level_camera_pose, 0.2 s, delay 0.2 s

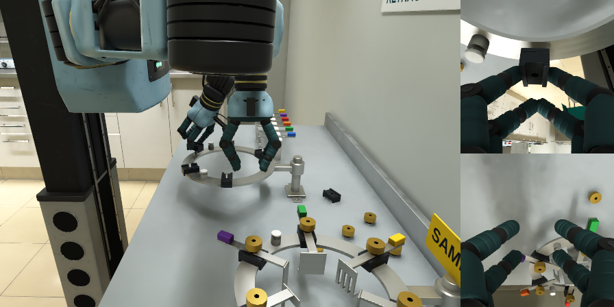R 36 253 560, 0 98 -17, 100 -1 -4, 34, tips 18 -25 131, 19 25 131, -19 25 131, -19 -25 131. L -113 318 854, -44 85 30, -53 2 -84, 19, tips 18 15 131, 19 -20 131, -19 -5 127, -19 5 127. Base. Camera 452, 0 39 92, 100 0 0
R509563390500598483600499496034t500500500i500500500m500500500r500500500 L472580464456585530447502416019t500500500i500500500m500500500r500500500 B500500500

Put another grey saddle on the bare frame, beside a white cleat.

R509563390500598483600499496035 L472583463456585530447502416005t500475487i500541475m500524484r500476484
